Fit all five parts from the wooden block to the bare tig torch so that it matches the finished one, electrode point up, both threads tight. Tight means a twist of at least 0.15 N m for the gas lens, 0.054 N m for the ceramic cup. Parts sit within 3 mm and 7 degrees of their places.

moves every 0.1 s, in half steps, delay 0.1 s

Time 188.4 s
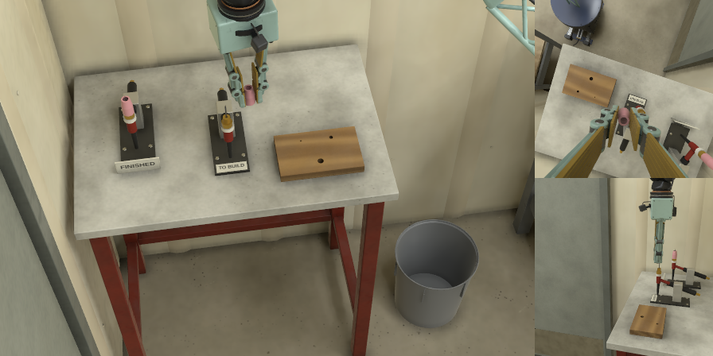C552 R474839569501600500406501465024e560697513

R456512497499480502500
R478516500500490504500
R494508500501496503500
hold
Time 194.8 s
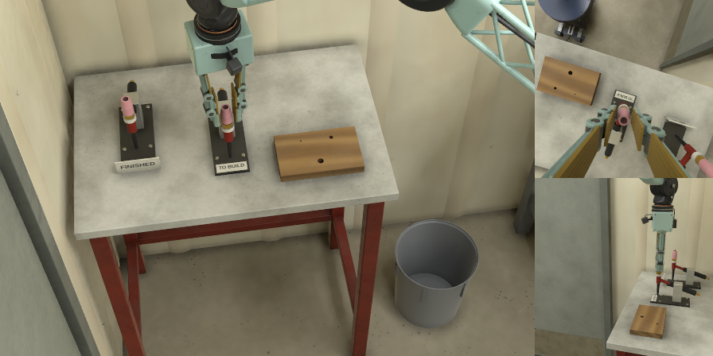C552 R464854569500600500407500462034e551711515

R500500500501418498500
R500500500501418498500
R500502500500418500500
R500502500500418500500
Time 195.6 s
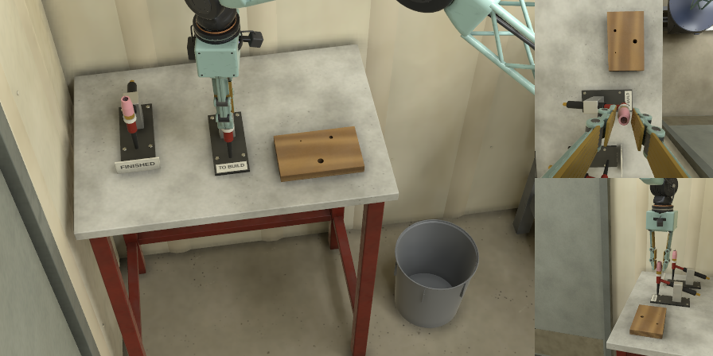C552 R463854569500600500506500400034e551712515

R500500500500418500500
R502500501500418500500
R500500500500418500500
R500500500500418500500
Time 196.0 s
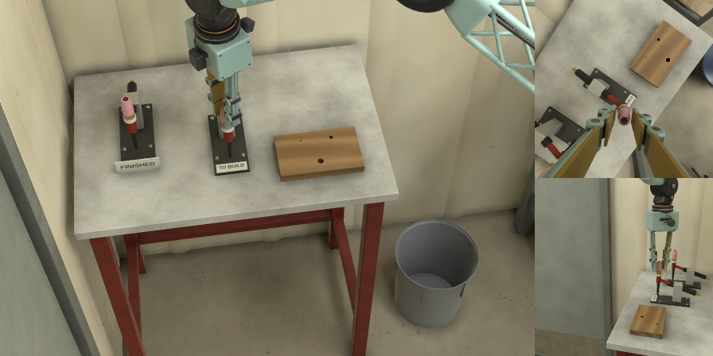C552 R464854569500600500564500423034e551712515

R500500500500418500500
R500500500500418500500
R500500500500418500500
R500500500500420500500
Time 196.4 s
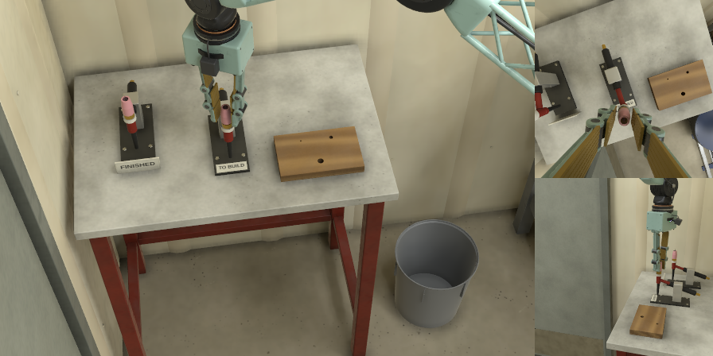C552 R464854569500600500597500475034e551712515

R500500500500418500500
R500500500500418500500
R500500500500418500500
R500500500500418500500
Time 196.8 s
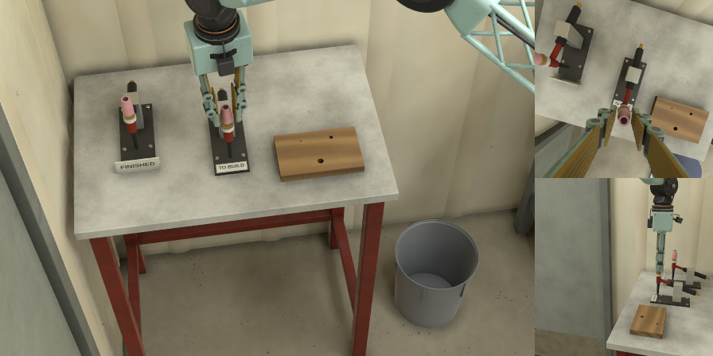C552 R464854569500600500593500536034e551712515

R500500500500432500500
R500500500500464500500
R500500500500490500500
hold
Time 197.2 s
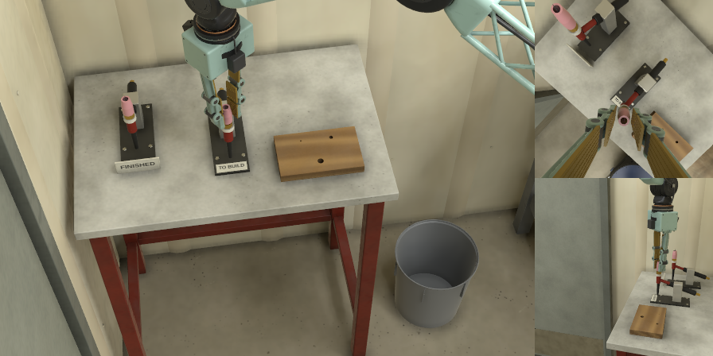C552 R464854569500600500572500570034e551711514

R500500500500502500487
hold
R500500500500500500500
hold
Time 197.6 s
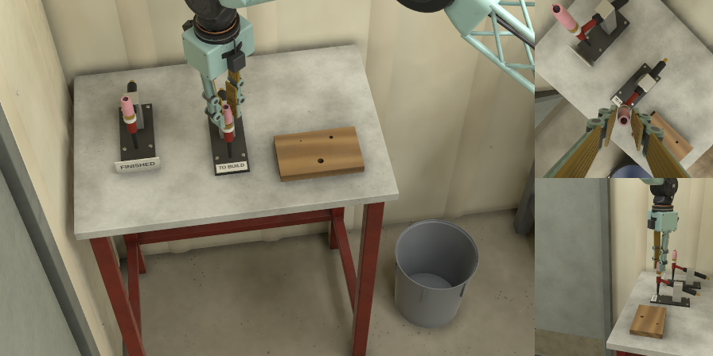C552 R464854569500600500572500569026e551711514

hold
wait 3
R500500500500534500500
R500500500500570500500
R500500500500582500500
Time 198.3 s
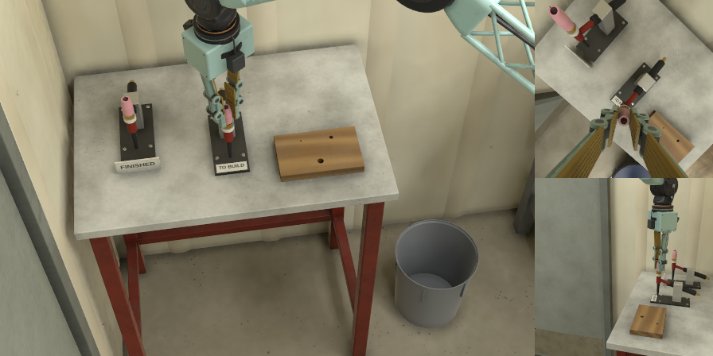C552 R464854569500600500578500562024e551711514

R500500500500582500500
R500500500500582500500
R500500500500582500500
R500500500500582500500
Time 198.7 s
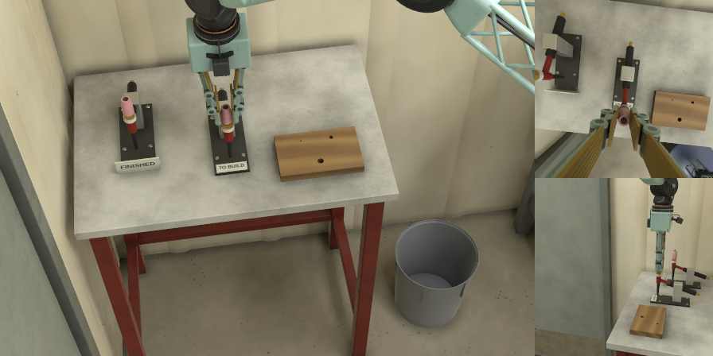C552 R464854569500600500600500504024e551712515

R500500500500582500500
R500500500500582500500
R500500500500582500500
R498500499500582500500
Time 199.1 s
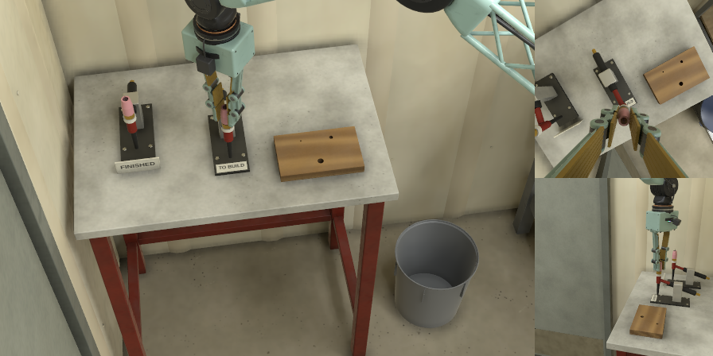C552 R464854569500600500584500445024e551712515

R498500499500582500500
R498500499500582500500
R500500500500582500500
R500500500500582500500
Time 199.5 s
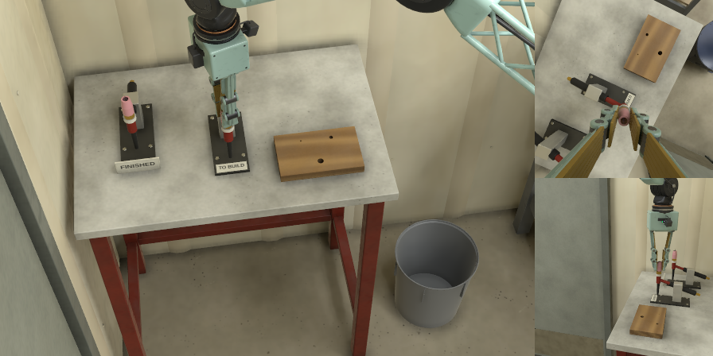C552 R464854569500600500535500406024e551712515

R498500499500582500500
R498500499500582500500
R498500499502582501500
R500500500502582501500
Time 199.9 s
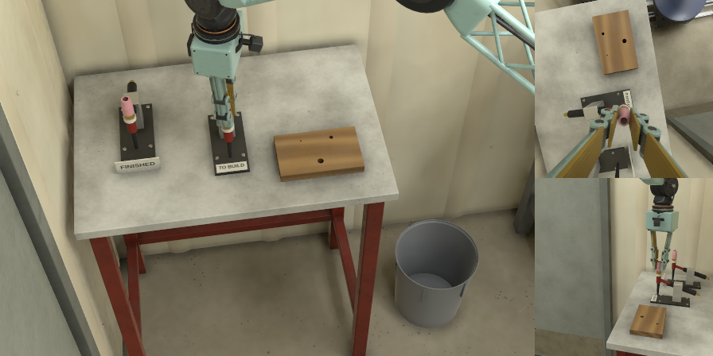C552 R464854568501600500474500403024e551712515

R500500500500582500500
R499500502499582502500
R500500500499582502500
R500500500500582500500
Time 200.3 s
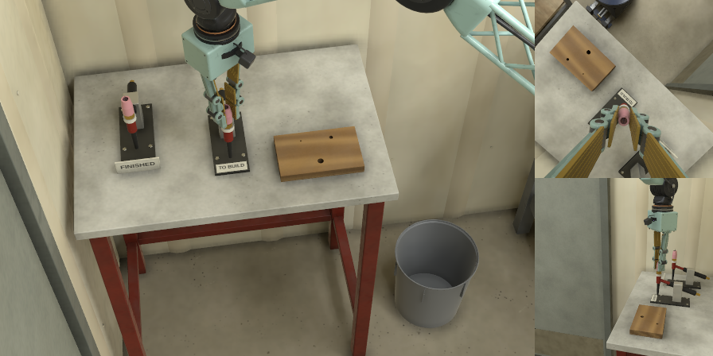C552 R464854568500600500422500437024e551712514

R500500500500582500500
R500500500500582500500
R500500500500582500500
R500500500500582500500
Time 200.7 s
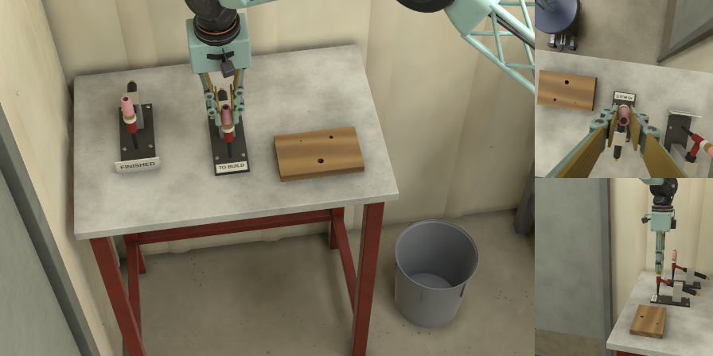C552 R464854568500600500400500494024e551711514

R500500500500582500500
R500500500500582500500
R500500500500582500500
R500500500499582502500
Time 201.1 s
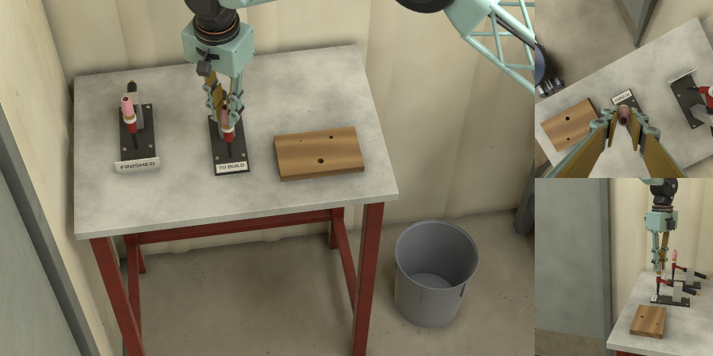C552 R464854568501600500416500554024e551712515

R500500500500582500500
R500500500500582500500
R500500500500582500500
R500500500500582500500
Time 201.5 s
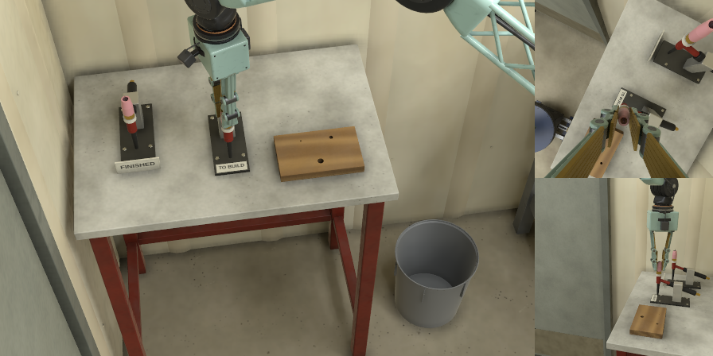C552 R464854569500600500463500593024e551712515

R500500500500582500500
R500500500500582500500
R500500500500562500500
R500500500500530500500
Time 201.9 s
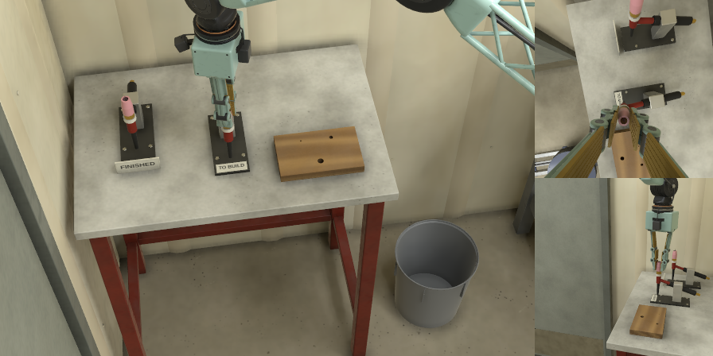C552 R464854569500600500524500597024e551712515

hold
hold
R500500500500498500509
hold
R500500500500500500500
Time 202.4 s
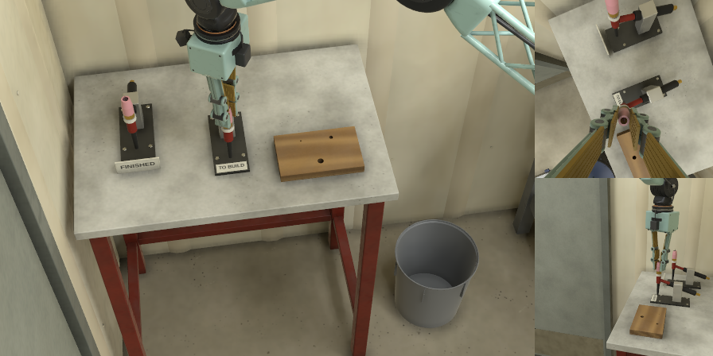C552 R464854569500600500536500593024e551712515

hold
hold
hold
hold
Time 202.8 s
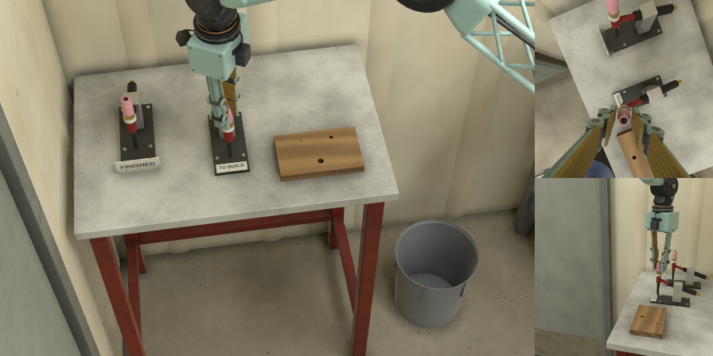C552 R464854569500600500537500593033e551712515

hold
R500500500500494500500
R500500500500466500500
R500500500500436500500
R500500500500422500500
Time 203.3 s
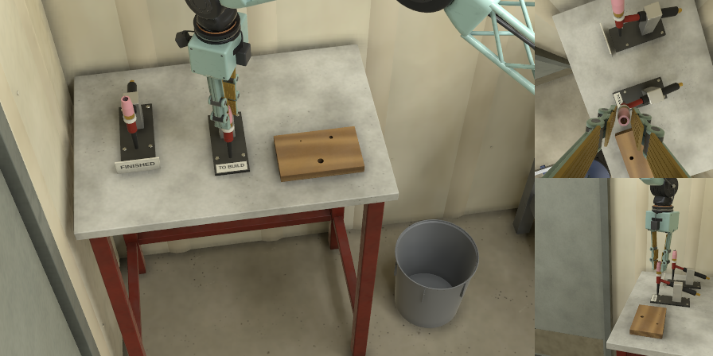C552 R464854569500600500527500596033e551712515

R500500500500420500500
R500500500500420500500
R500500500500420500500
R500500500500420500500
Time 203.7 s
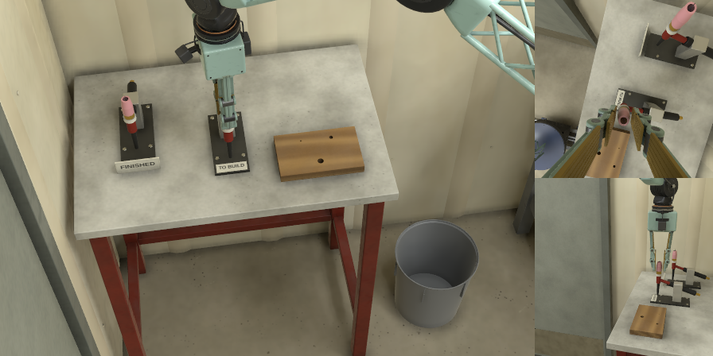C552 R464854569500600500468500595033e551712515

R500500500500420500500
R500500500500420500500
R500500500500422500500
R500500500500422500500
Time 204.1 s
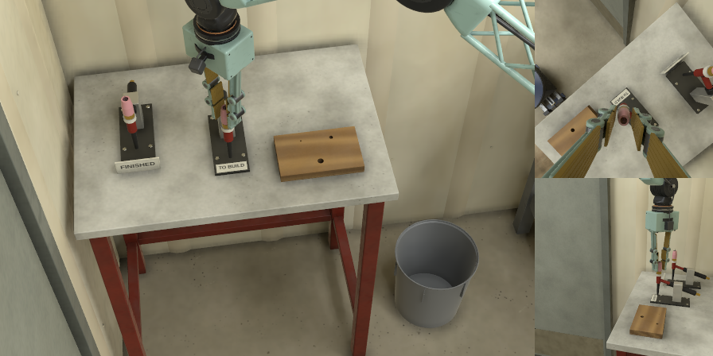C552 R464854569500600500419500559033e551712515

R500500500500420500500
R500500500500420500500
R500500500500420500500
R500500500500420500500
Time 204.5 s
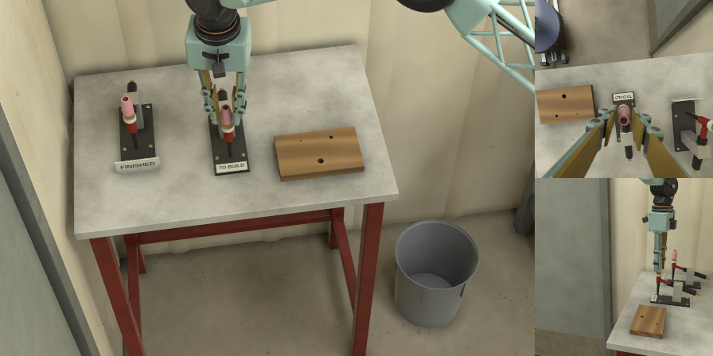C552 R464854569500600500400500503033e551712515

R500500500500420500500
R500500500500420500500
R500500500500422500500
R500500500500420500500
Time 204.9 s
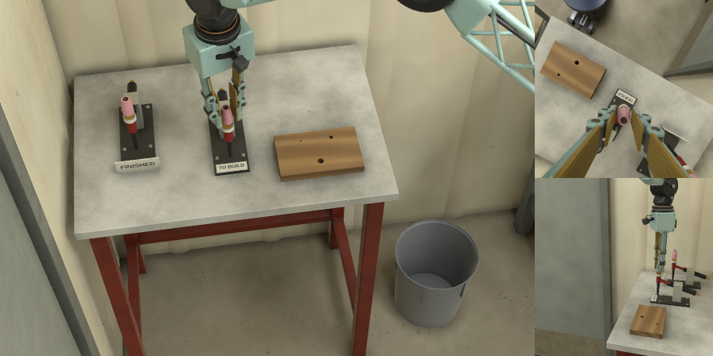C552 R464854569500600500416500445033e551711515

R500500500500420500500
R500500500500420500500
R500500500500420500500
R500500500500422500500
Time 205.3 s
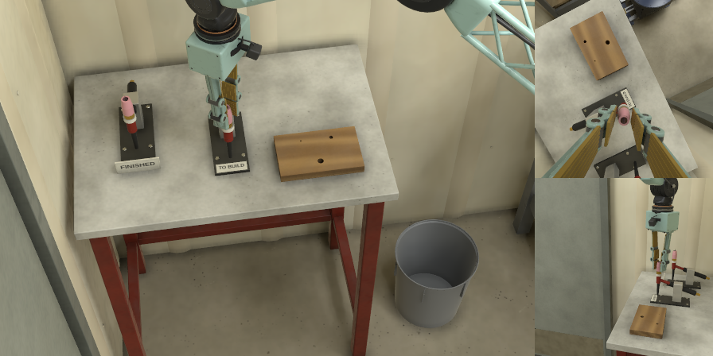C552 R464854569500600500463500407033e551712515

R500500500500422500500
R500500500500420500500
R500500500500420500500
R500500500500420500500
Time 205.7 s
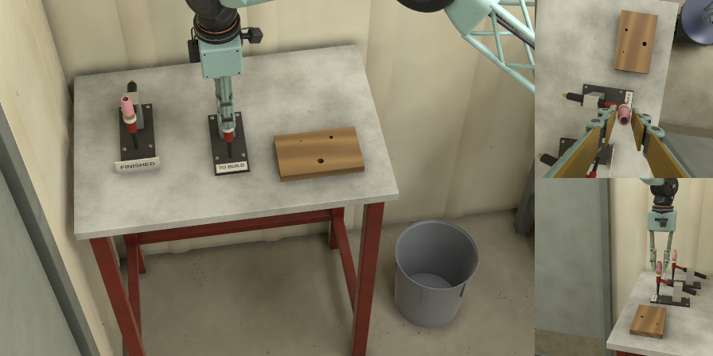C552 R464854569500600500522500402033e551712515

R500500500500420500500
R500500500500420500500
R500500500502420501500
R500500500502422501500
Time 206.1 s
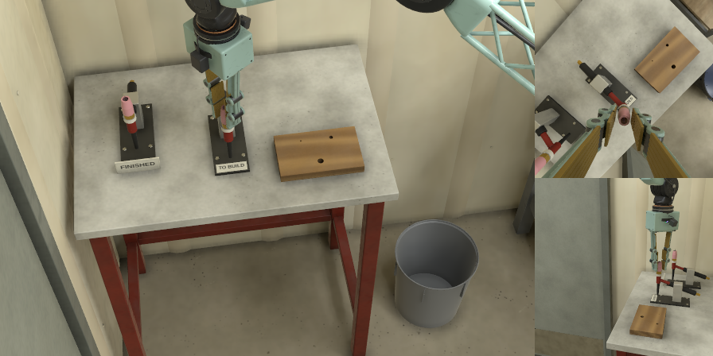C552 R464854569500600500574500433033e551712515

R501500498500422500500
R500500500500420500500
R500500500500420500500
R500498500500420500500
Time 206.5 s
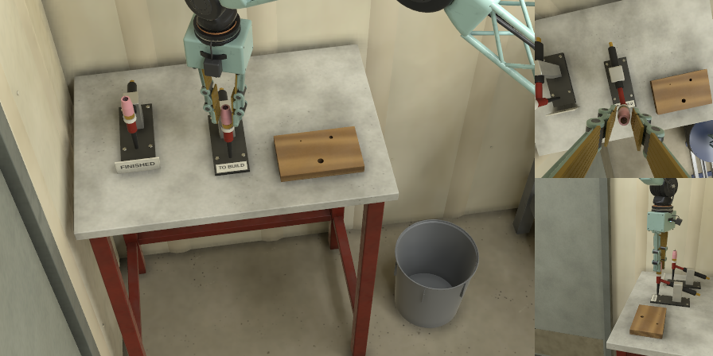C552 R464854568500600500599500487033e551711514

R500500500500420500500
R500500500500420500500
R500500500500420500500
R500500500500426500500
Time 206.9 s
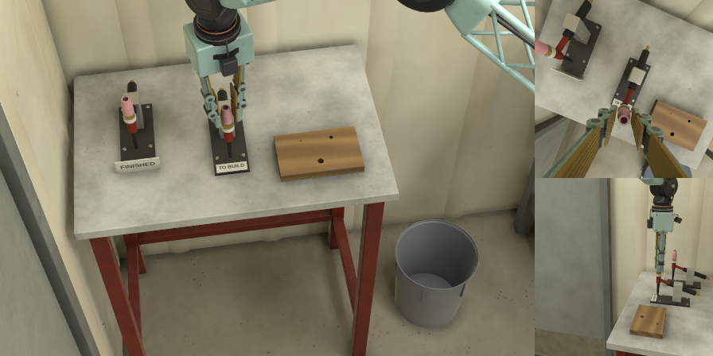C552 R464854568500600500589500546033e551711514

R500500500500456500500
R500500500500486500500
hold
R500500500500500500488
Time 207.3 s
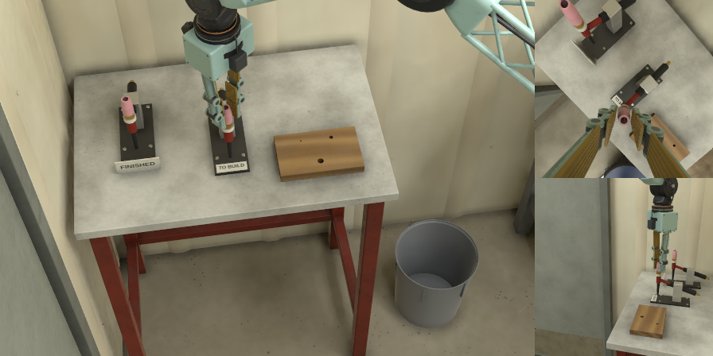C552 R464854568500600500567500574033e551711514

hold
hold
hold
hold
hold
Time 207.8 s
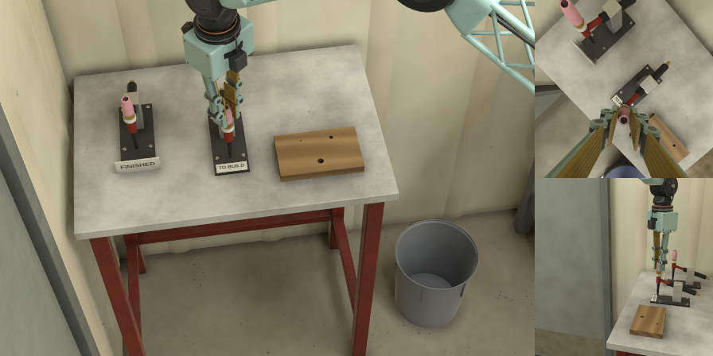C552 R464854568500600500567500574024e551711514

R500500500500500500496
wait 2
R500500500500534500500
R500500500500568500500
R500500500500580500500
R500500500500580500500
